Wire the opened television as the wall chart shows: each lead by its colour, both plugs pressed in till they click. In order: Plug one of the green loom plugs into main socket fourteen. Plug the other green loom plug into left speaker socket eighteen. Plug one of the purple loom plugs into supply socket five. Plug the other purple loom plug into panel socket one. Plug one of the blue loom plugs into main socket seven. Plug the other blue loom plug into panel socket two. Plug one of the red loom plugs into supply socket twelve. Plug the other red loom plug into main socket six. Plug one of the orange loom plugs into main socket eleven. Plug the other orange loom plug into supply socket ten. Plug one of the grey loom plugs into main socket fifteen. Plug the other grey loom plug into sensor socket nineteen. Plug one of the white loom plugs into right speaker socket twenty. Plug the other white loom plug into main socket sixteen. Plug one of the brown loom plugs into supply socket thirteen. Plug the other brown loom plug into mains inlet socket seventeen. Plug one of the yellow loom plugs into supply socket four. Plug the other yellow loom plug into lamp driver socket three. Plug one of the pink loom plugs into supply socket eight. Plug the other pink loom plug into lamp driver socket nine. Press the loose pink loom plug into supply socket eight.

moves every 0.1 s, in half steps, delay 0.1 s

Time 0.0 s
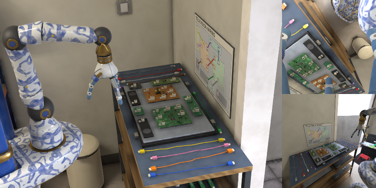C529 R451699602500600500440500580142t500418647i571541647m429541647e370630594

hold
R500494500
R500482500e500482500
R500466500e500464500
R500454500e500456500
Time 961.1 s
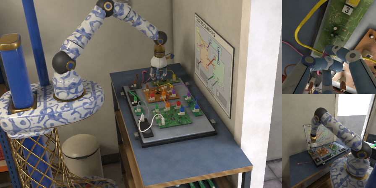C529 R504753735493599514504514401011t500517620i509495645m487502649e444642717

R497514500500500500500t500499501
R500516503497494506500t500501500
R501518501498490509500t500502496
R499520501499494504500
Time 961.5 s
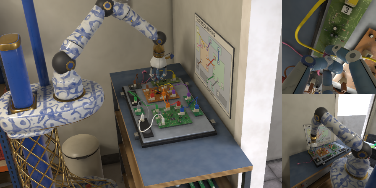C529 R504753735492599513506514401011t500518617i508495645m487502649e445642717

R497520500500502500500
Rt500498503
R496516502t500497503
R494512503t500495503
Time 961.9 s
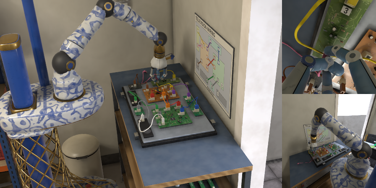C529 R504754735492599514506514401011t500518614i507494643m486501649e445643717

R494510503t500495502
Rt500496501
Rt500499499
hold
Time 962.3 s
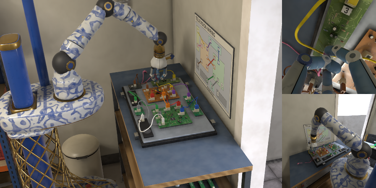C529 R504753735492599514506514401008t500513616i507495644m487502649e445642717

hold
hold
hold
hold
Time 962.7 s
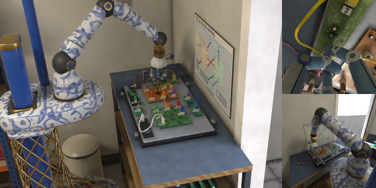C529 R504753735492599513506514401008t500513615i507495644m487502649e445642717

hold
hold
R496510502t500506500
R496508502t500508497
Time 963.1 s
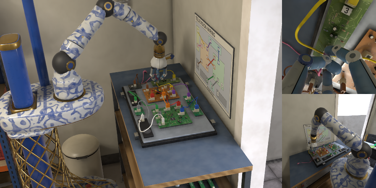C529 R504753735492599513506514401008t500514615i507495644m487502649e445642717

R496506502t500510495
R496504502t500504499
Rt500498505
Rt500495508i490504498
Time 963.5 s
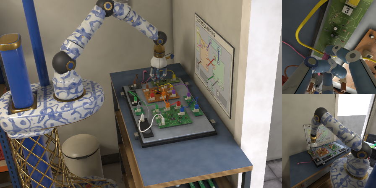C529 R504753735492599513506514401014t500523612i508496645m487503649e445642717

hold
hold
Rt500504495
Rt500510486
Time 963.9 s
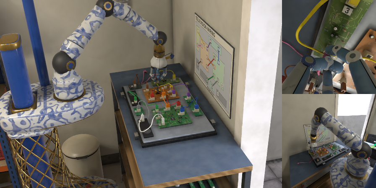C529 R504753735492599513506514401011t500518619i508496645m487503649e445642717

Rt500510486
Rt500506489
hold
hold
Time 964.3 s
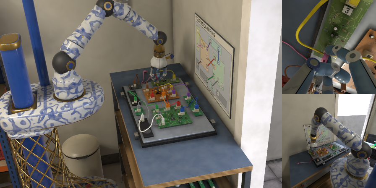C529 R504753735492599513506514401018t500528604i508496645m487503649e445642717

Rt500500499
hold
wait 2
R497504500499500499500
R497502500497500494500
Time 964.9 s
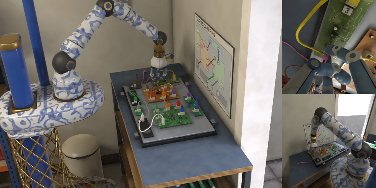C529 R504753735492599513506514401018t500528603i508496645m487503649e445642717

R494502500494500492500
R496502499495500493500
hold
R497504500
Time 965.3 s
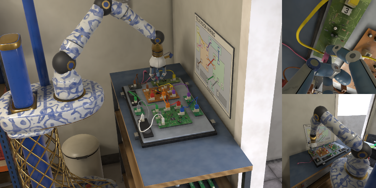C529 R504753735497599511506511401018t500528603i509496646m487503649e442641718

hold
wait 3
R496502499
hold
hold
